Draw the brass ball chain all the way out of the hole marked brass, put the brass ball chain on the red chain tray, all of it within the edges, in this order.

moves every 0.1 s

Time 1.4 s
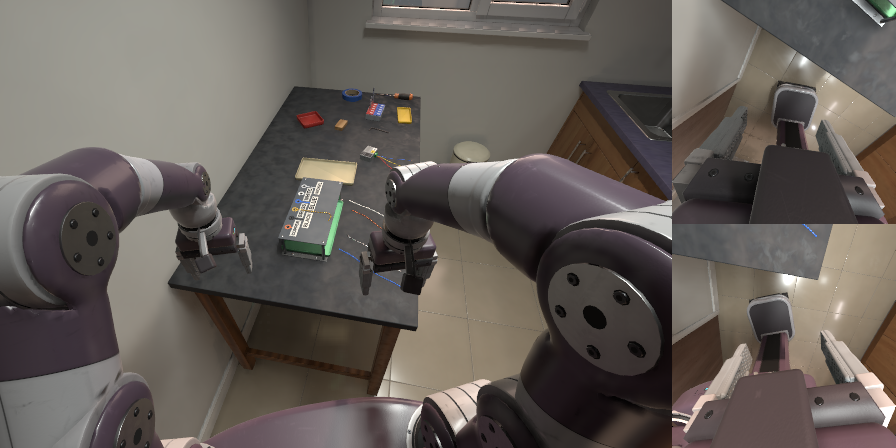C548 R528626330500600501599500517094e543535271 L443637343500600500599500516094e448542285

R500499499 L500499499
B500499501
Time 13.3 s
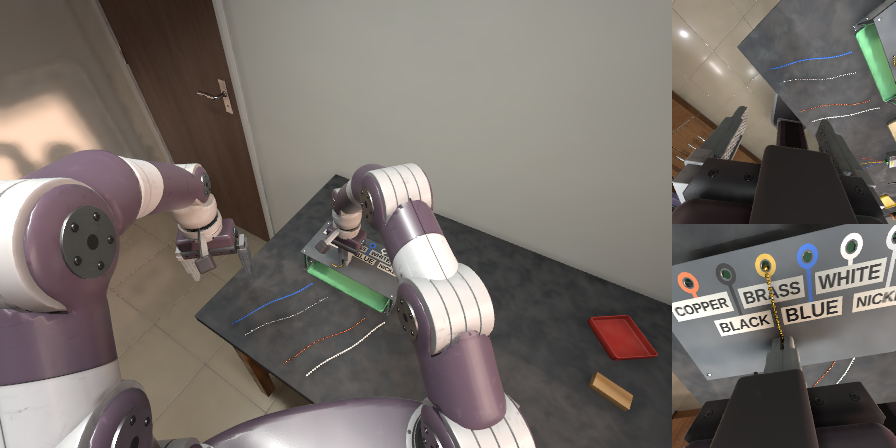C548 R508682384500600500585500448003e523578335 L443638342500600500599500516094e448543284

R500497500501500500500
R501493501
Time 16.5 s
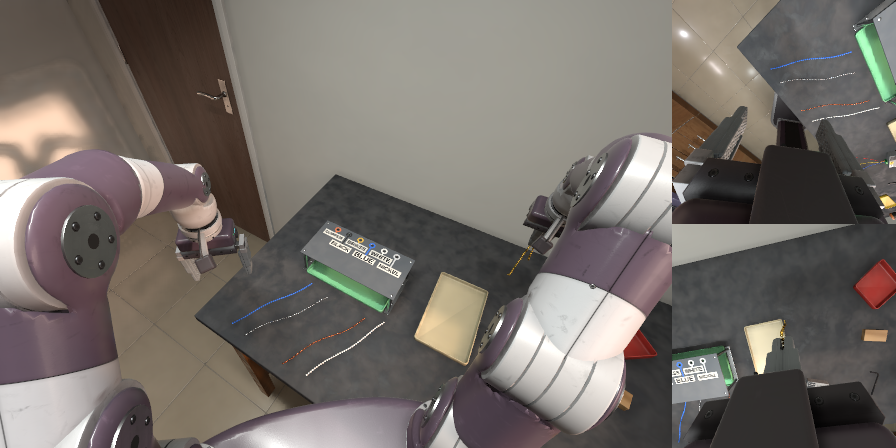C548 R615634361519595526585498447003e566545299 L443638343500600500599500516094e448543285

R553499478498501495500
R553500479498501495500
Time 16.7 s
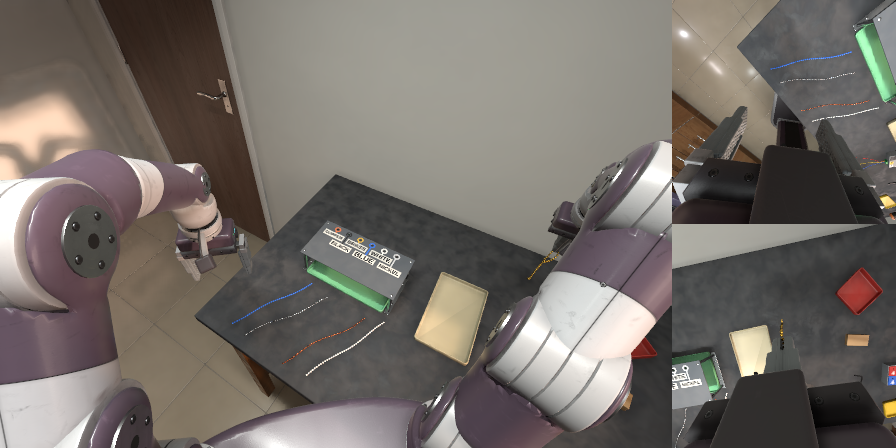C548 R624633358521595525585495447003e571546299 L443638343500600500599500516094e448543285

R552501479499501495500
R552503479499501495500
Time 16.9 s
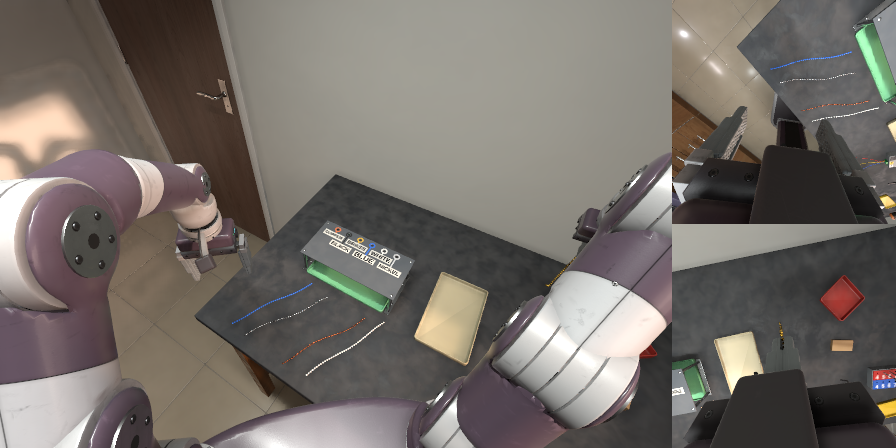C548 R638634353525594524584492447003e576548298 L443638343500600500599500516094e448543285

R551506478499501495500
R551509479498501495500
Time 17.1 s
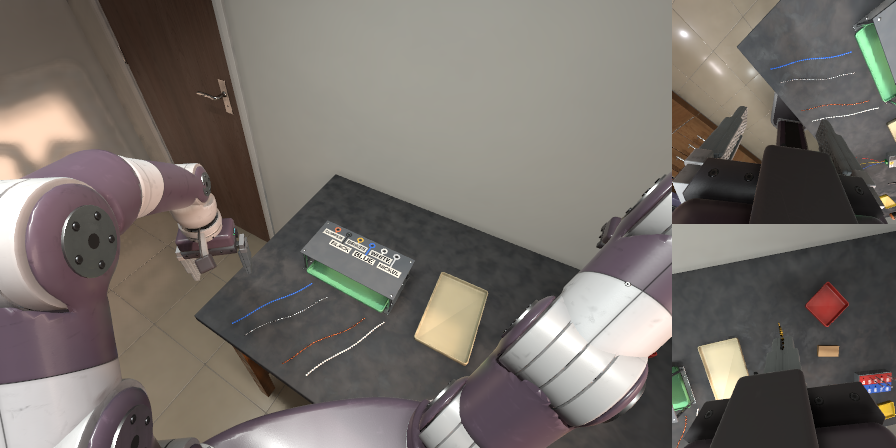C548 R649636348527593523584489446003e581551298 L443638343500600500599500516094e448543285

R550513479498501495500
R549517480499501495500
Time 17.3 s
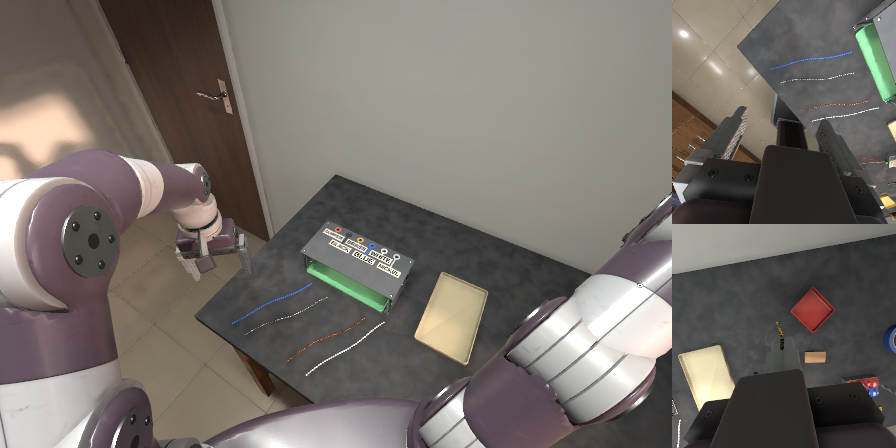C548 R659639344530593521583485446003e587555298 L443638343500600500599500516094e448543285

R547521480499501495500
R545523481499501496500
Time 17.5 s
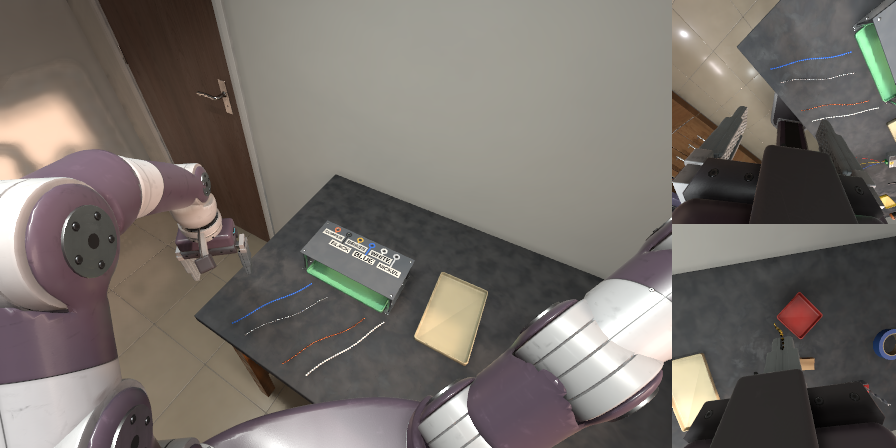C548 R669643341533592520582483446003e594560298 L443638343500600500599500516094e447543285

R541522483499501496500
R536520485499500496500
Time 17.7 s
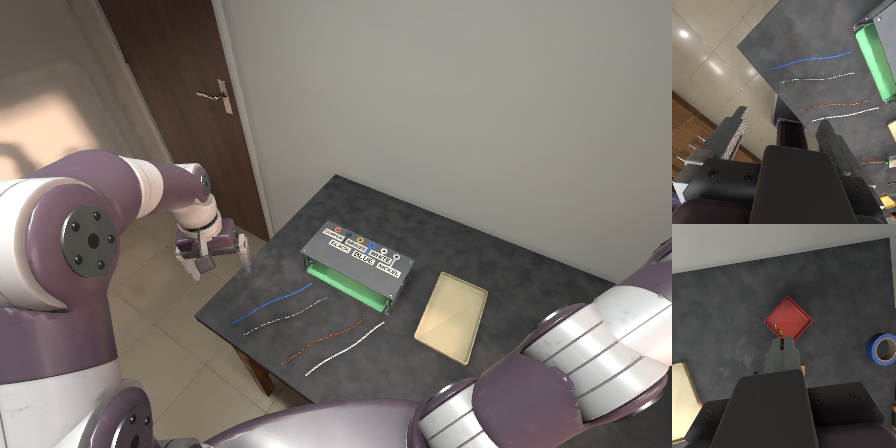C548 R678648337535592519582481446003e599566298 L443638343500600500599500516094e447543285

R529516487
R522512490500501497500
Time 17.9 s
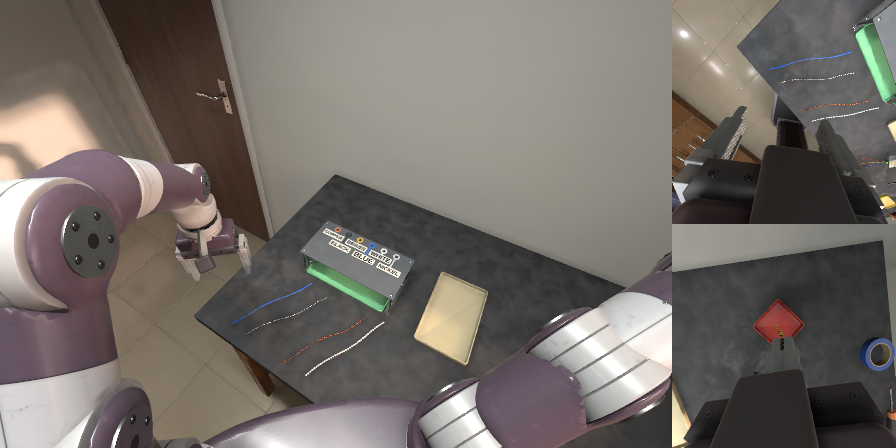C548 R684651335536591519581479446003e604571297 L443638343500600500599500516094e447543285

R514508494
R508505496
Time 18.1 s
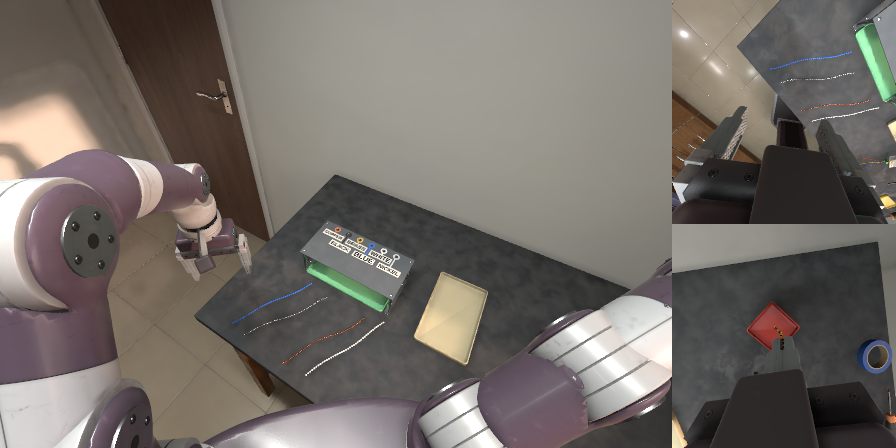C548 R686653334538591519581478445003e606574297 L443638343500600500599500516094e447543285

R503502497
hold
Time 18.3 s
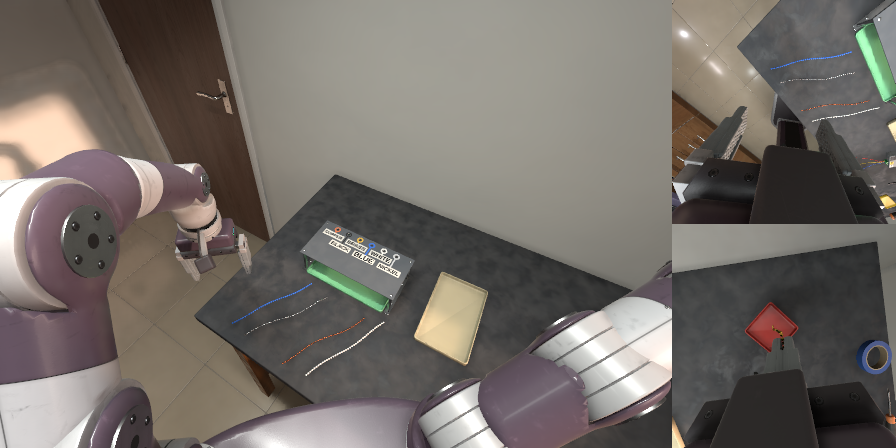C548 R687653334538591519581478445003e606575297 L443638343500600500599500516094e447543285

hold
hold
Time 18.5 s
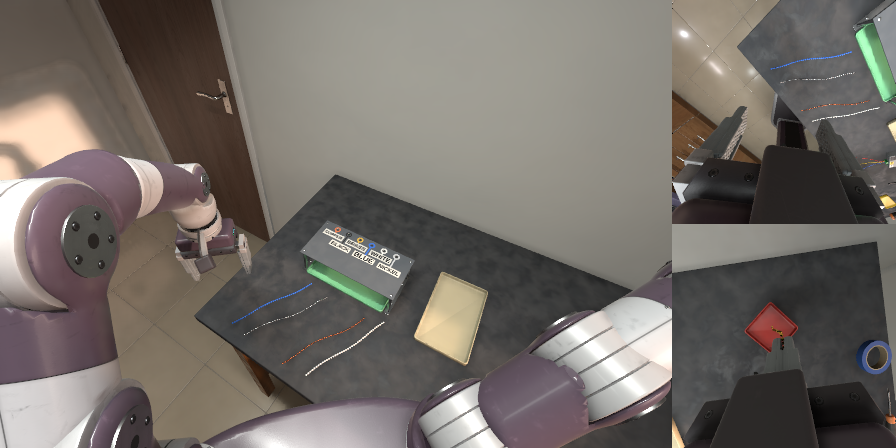C548 R687653334538591519581478445003e606575297 L443638343500600500599500516094e447543285

hold
hold
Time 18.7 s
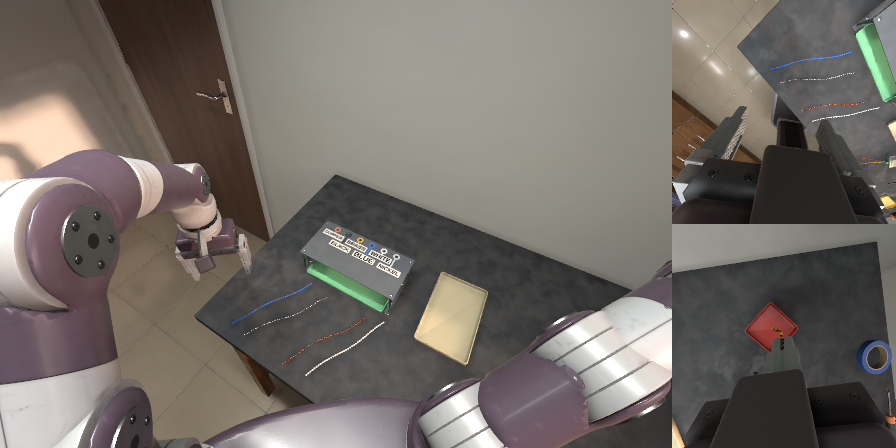C548 R687653334538591519581478445003e606575297 L443638343500600500599500516094e447543285

hold
R498498499
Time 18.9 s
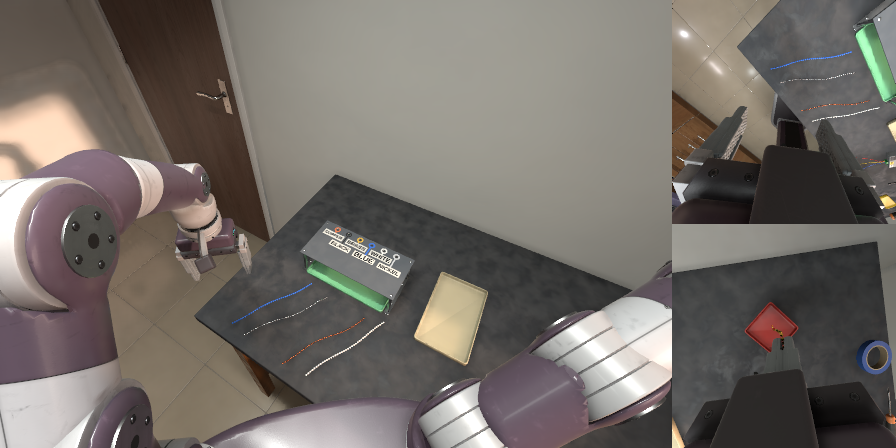C548 R687654334538591519581478445003e606575297 L443638343500600500599500516094e447543285

hold
hold
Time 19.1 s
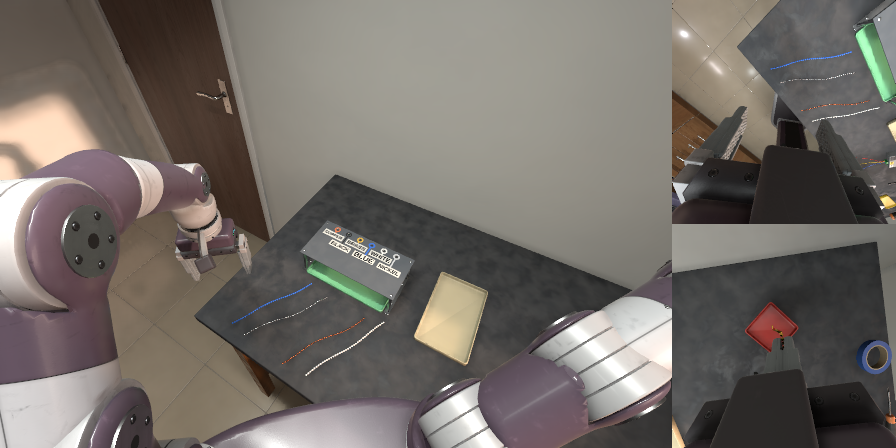C548 R687653334538591519581478445003e606575297 L443638343500600500599500516094e447543285

hold
hold
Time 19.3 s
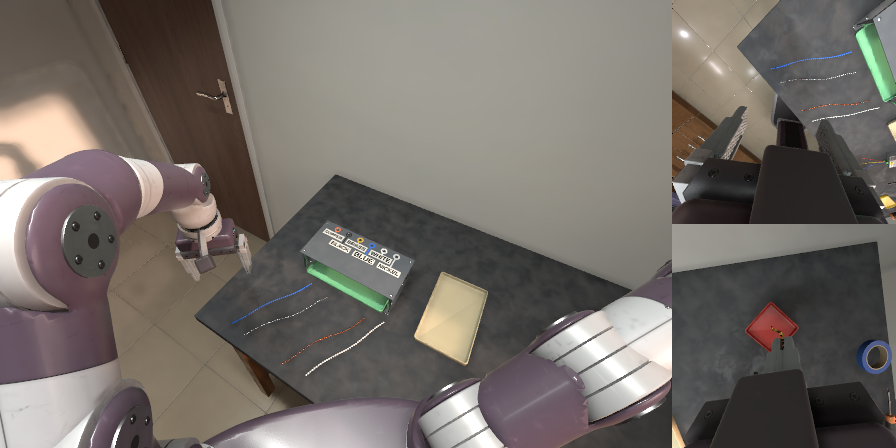C548 R687653334538591519581478445003e606575297 L443638343500600500599500516094e447543285

R499503499
R499508499
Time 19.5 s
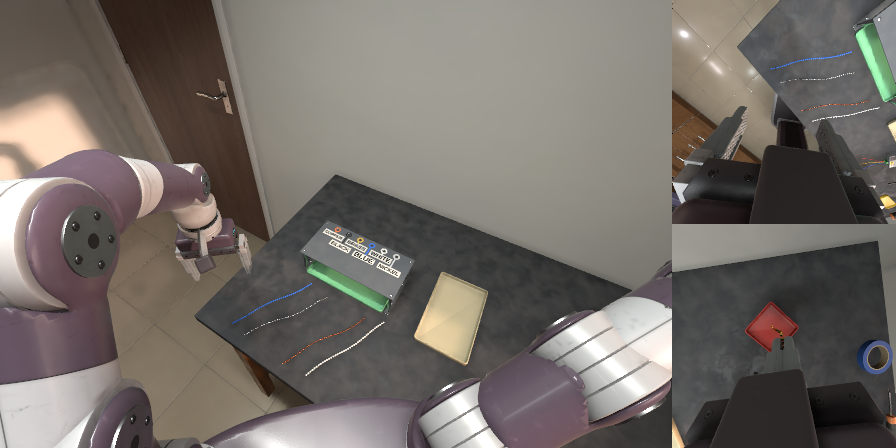C548 R687655334538591519581478445003e606575297 L443638343500600500599500516094e447543285

R499515498499500500500
R499522498499500501500
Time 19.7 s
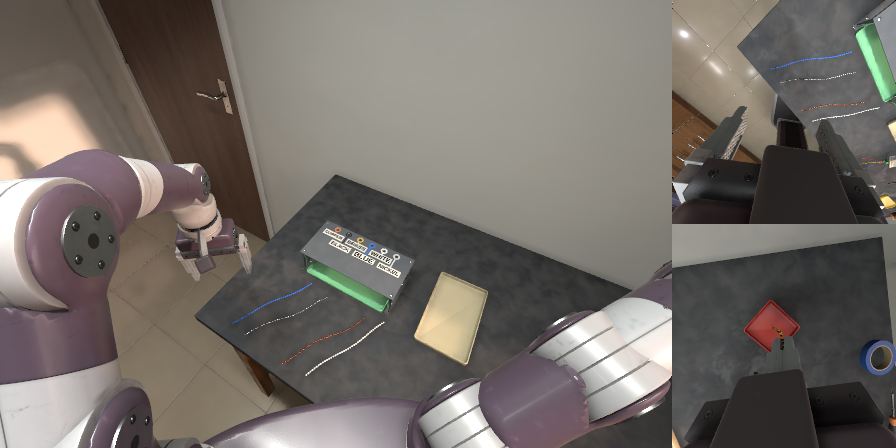C548 R687659333537591518581478445003e607577297 L443638343500600500599500516094e447543285

R500530499499500502500
R501535499
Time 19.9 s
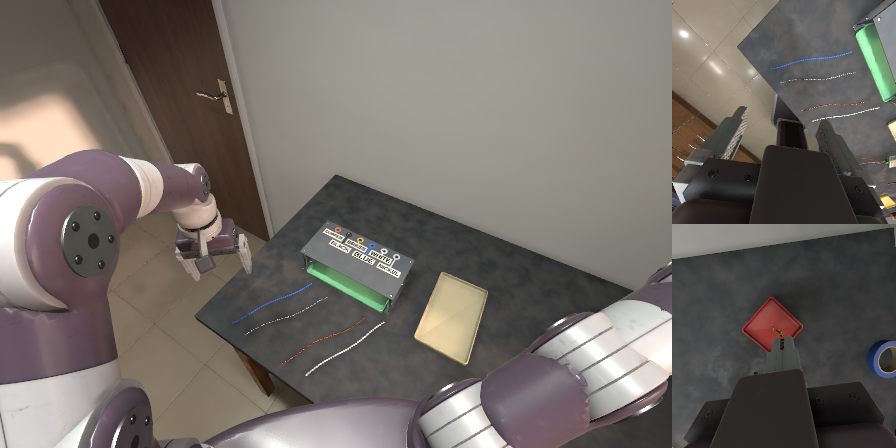C548 R687666333535592517581479446003e609581298 L443638343500600500599500516094e447543285

R501537501499500501500
R501538503499500502500
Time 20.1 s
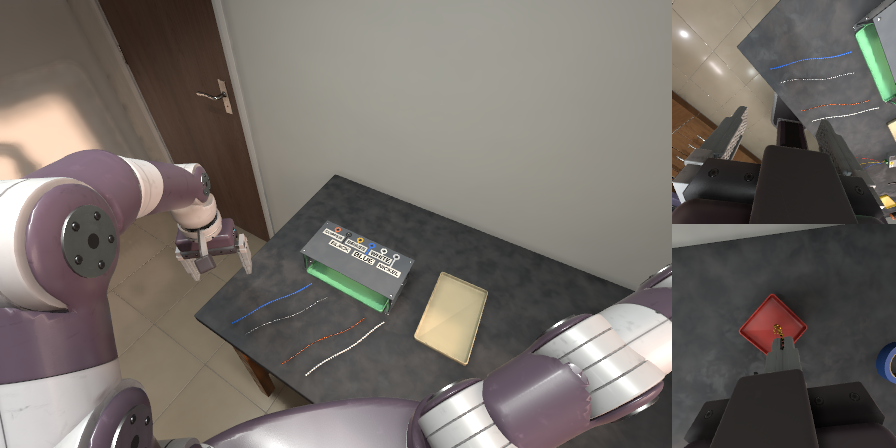C548 R687674334534593516581479446003e611586299 L443638343500600500599500516094e447543285

R502537504499500502500
R502537504499500502500
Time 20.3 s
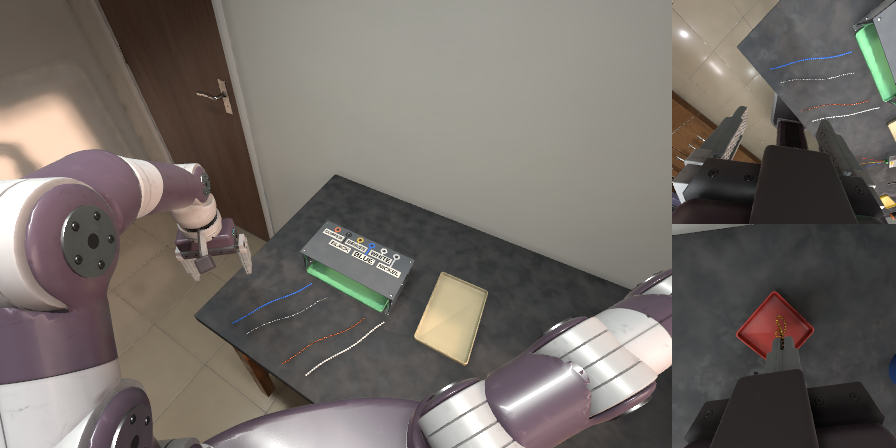C548 R688682335532593515582481446003e613594300 L443638343500600500599500516094e447543285

R502535504
R502532503500500500500
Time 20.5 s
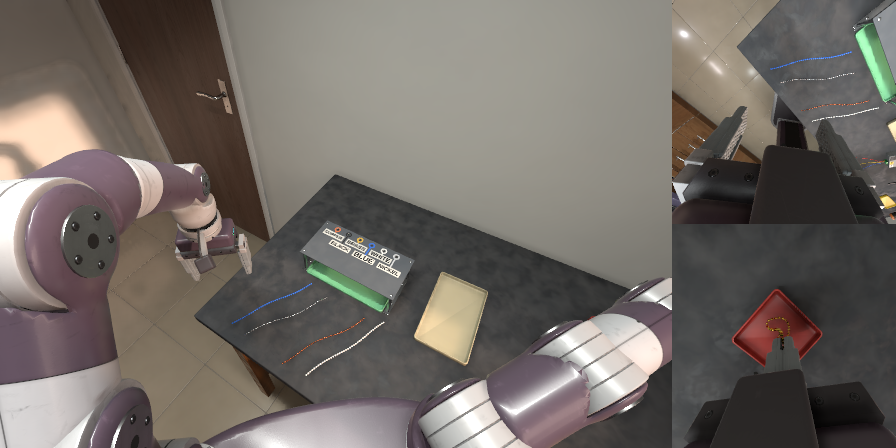C548 R688689336531594515582481446003e614602302 L443638343500600500599500516094e447543285

R501526502500500500500
R500520501
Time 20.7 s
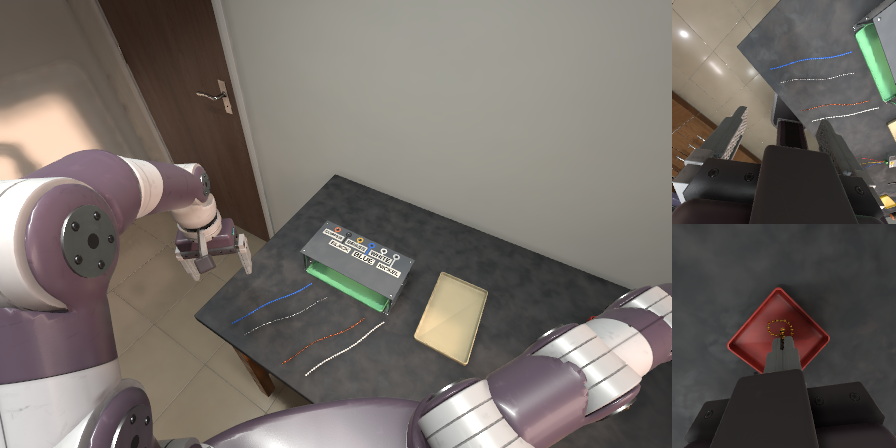C548 R689696337531594515582481446003e615608302 L443638343500600500599500516094e447543285

R499512500
R499506499
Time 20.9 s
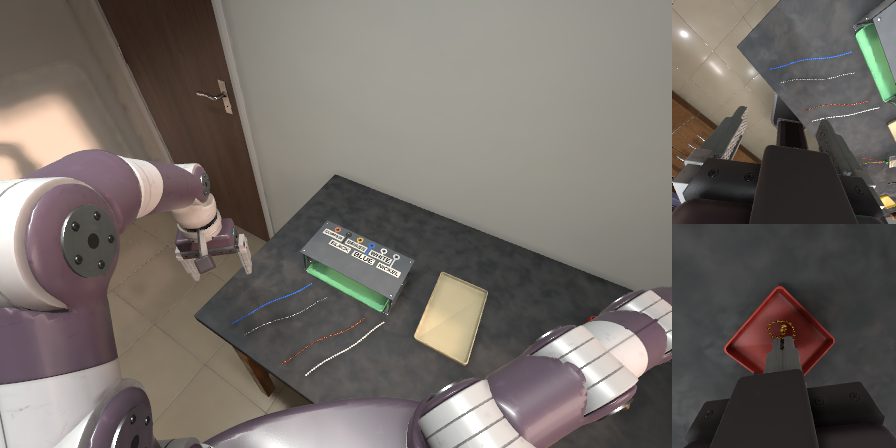C548 R689698337531594515582481446003e615611302 L443638343500600500599500516094e447543285

R499502499
hold
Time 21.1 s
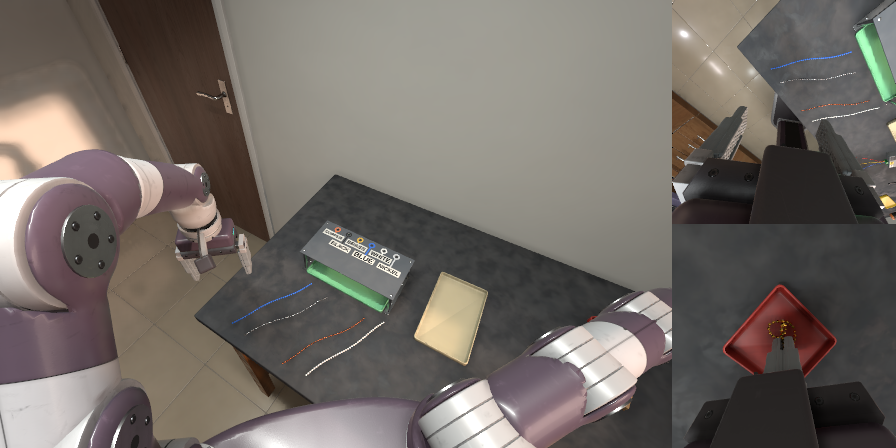C548 R689699337531594515582481446003e615612302 L443638343500600500599500516094e447543285

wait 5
R499498499
hold
hold
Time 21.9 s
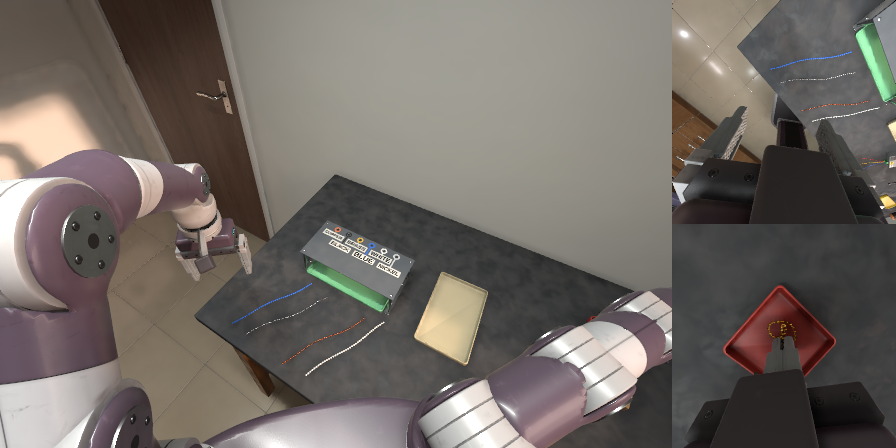C548 R689699337531594515582481446003e615612302 L443638343500600500599500516094e447543285

hold
R499498499500500500521
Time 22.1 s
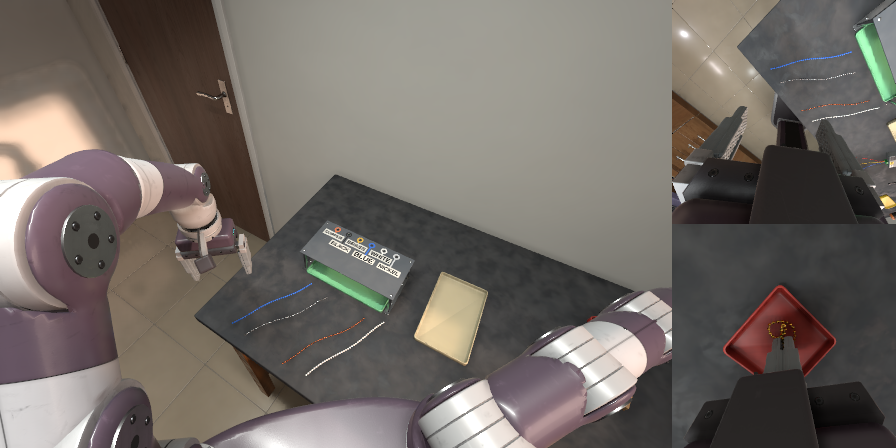C548 R689699337531594515582481446006e615612302 L443638343500600500599500516094e447543285

hold
hold
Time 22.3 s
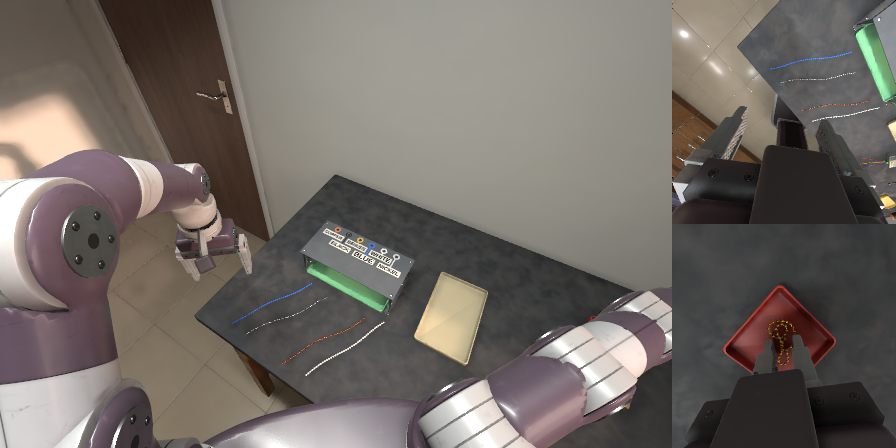C548 R689699337531594515582481446024e615612302 L443638343500600500599500516094e447543285

hold
R499496499
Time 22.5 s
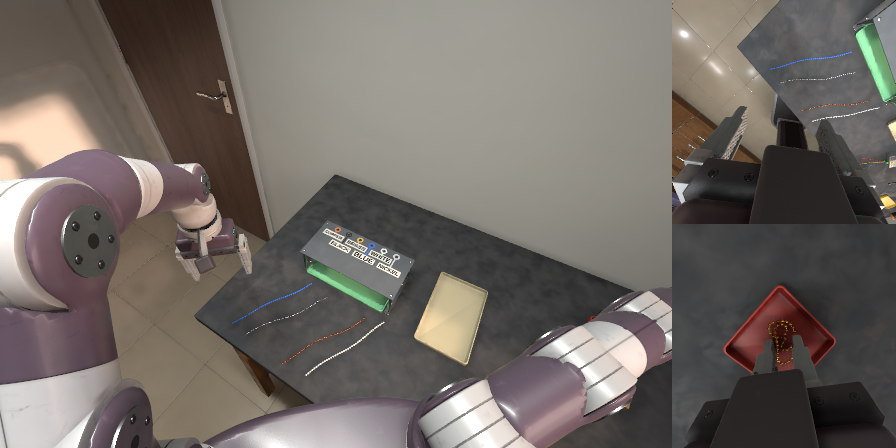C548 R689699337531594515582481446024e615612302 L443638343500600500599500516094e447543285

R499491499
R497482498
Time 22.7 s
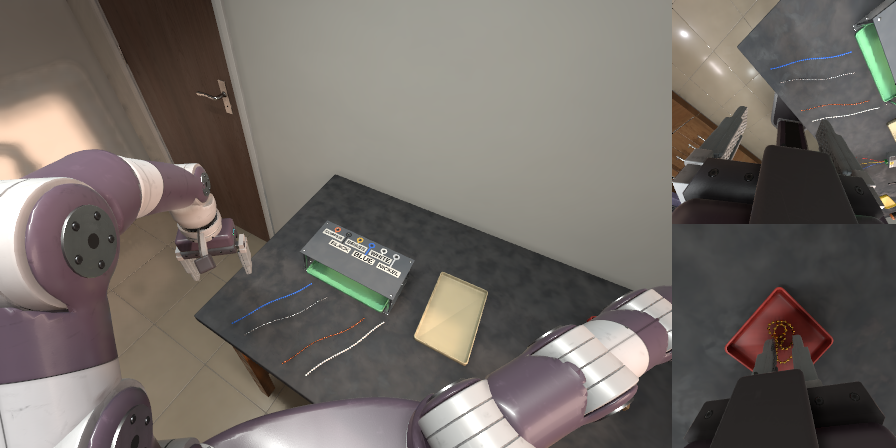C548 R689696337531594515582481446024e615611302 L443638343500600500599500516094e447543285

R495472497
R491461495
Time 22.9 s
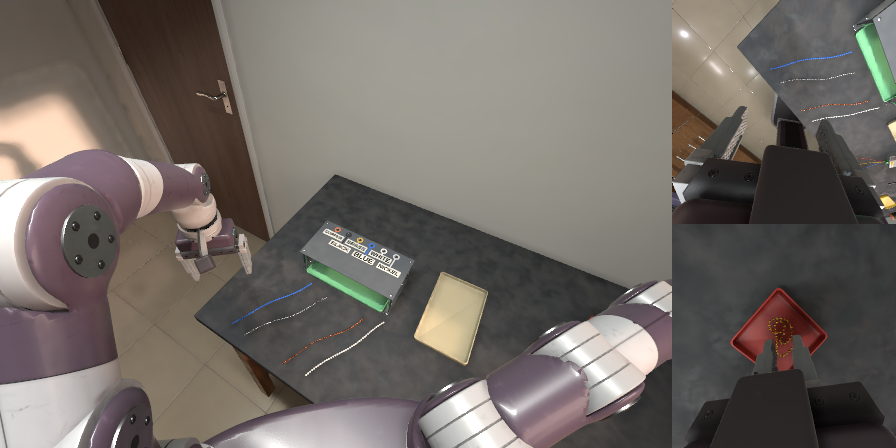C548 R688690336531594515582481446024e615605302 L443638343500600500599500516094e447543285

R486453493
R483451491
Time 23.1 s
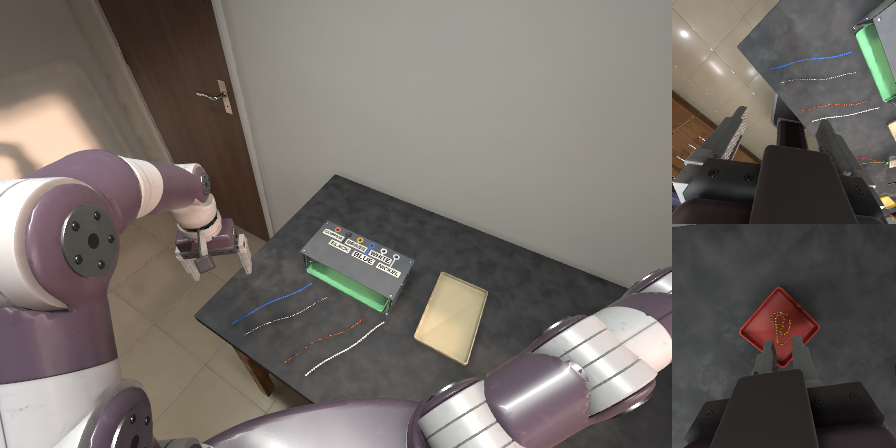C548 R685680335532594515582481446024e613594301 L443638343500600500599500516094e447543285

R482452490
R483460491
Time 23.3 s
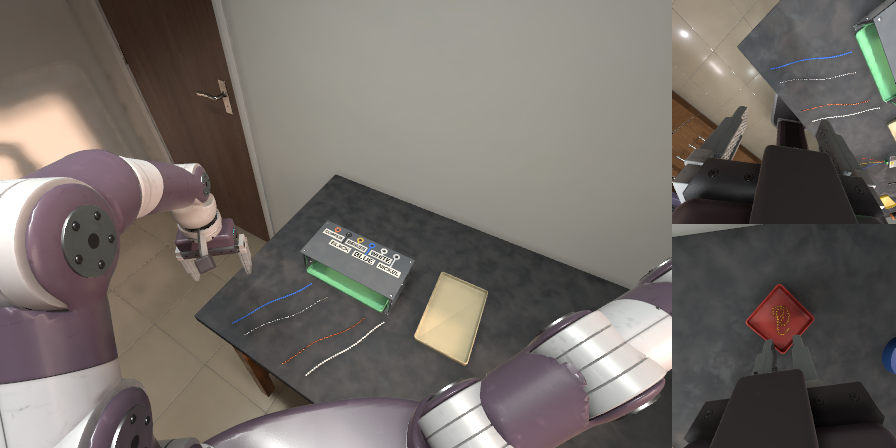C548 R682670333532593515582481446024e609583299 L443638343500600500599500516094e447543285

R488473494
R493485497
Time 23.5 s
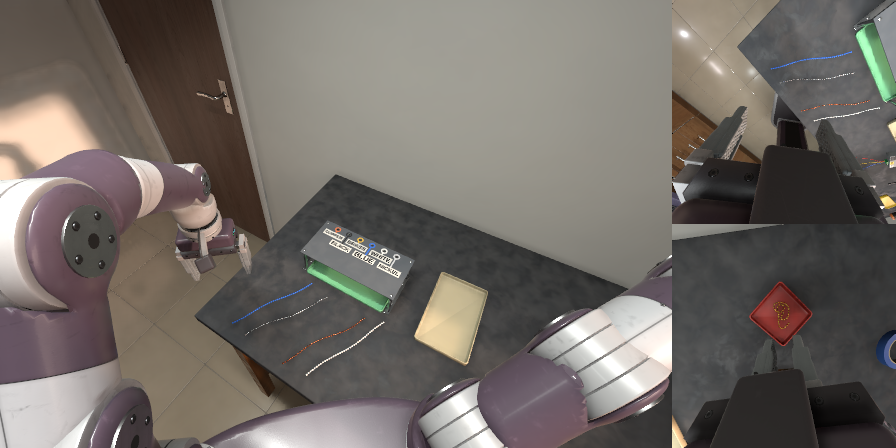C548 R680666332532594515582481446024e607578298 L443638343500600500599500516094e448543285

R497494498
hold
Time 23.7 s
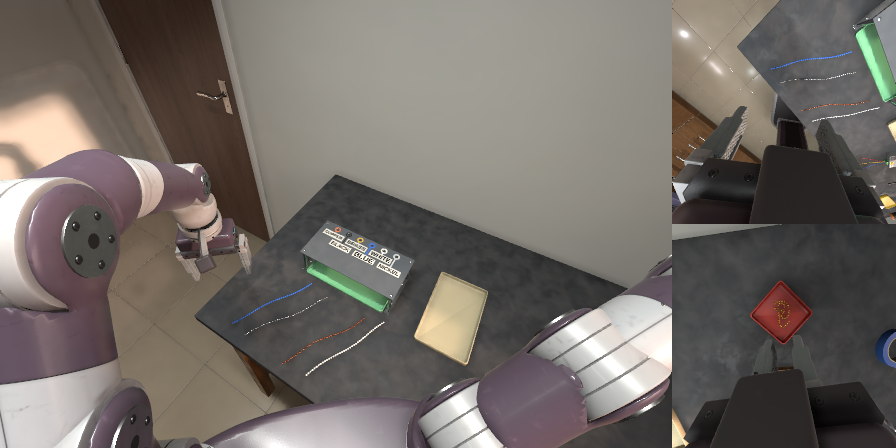C548 R679665332531594515582481446024e606577298 L443638343500600500599500516094e447543285

hold
hold
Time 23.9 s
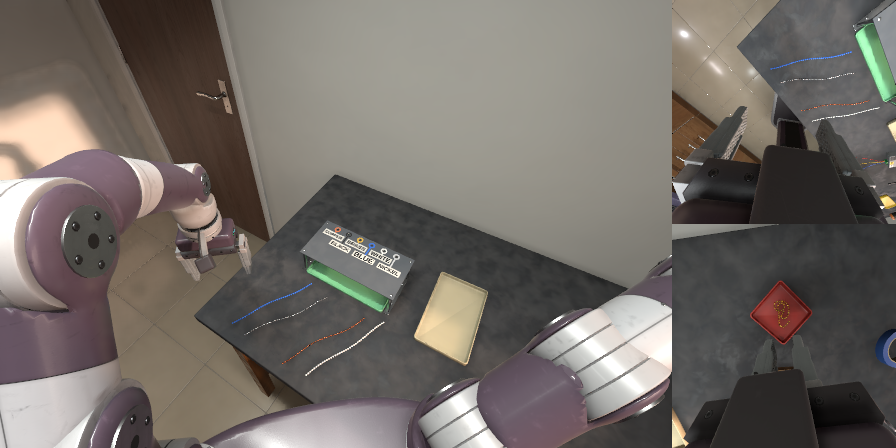C548 R679665332531594515582481446024e606577298 L443638343500600500599500516094e447543285

hold
hold
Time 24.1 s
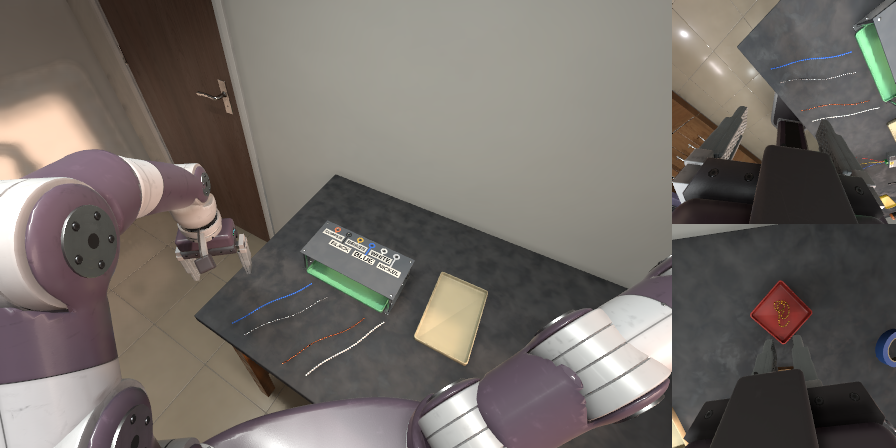C548 R679665332531594515582481446024e606577298 L443638343500600500599500516094e447543285

hold
hold
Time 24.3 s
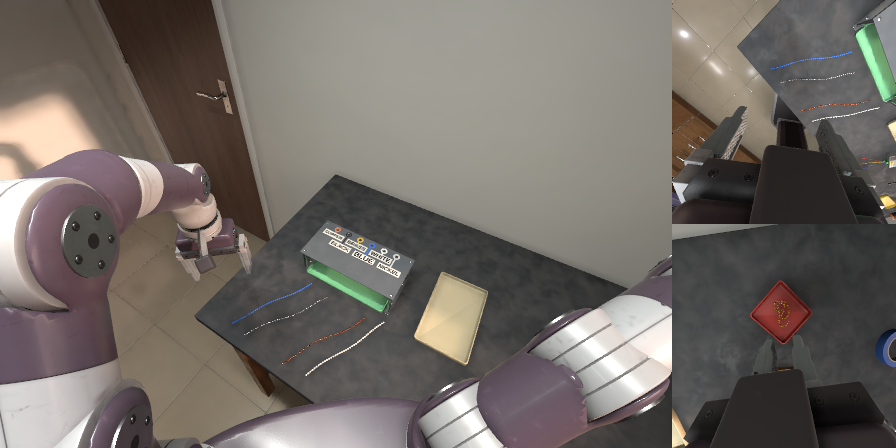C548 R679665332531594515582481446024e606577298 L443638343500600500599500516094e447543285

hold
hold
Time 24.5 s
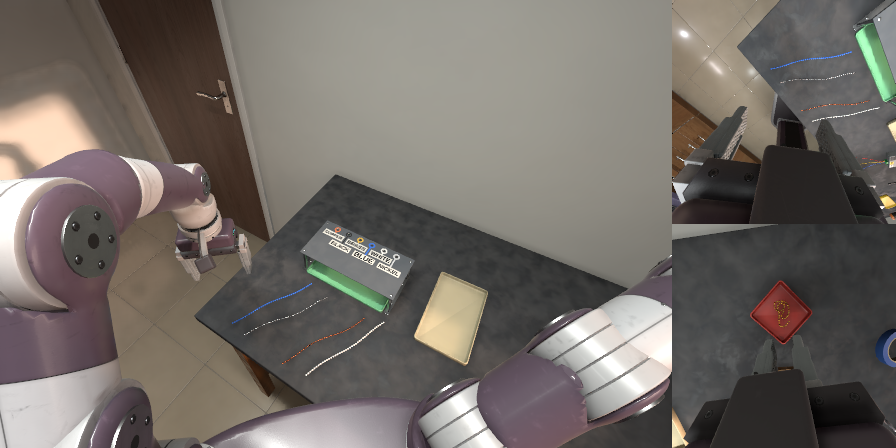C548 R679665332531594515582481446024e606577298 L443638343500600500599500516094e447543285

done
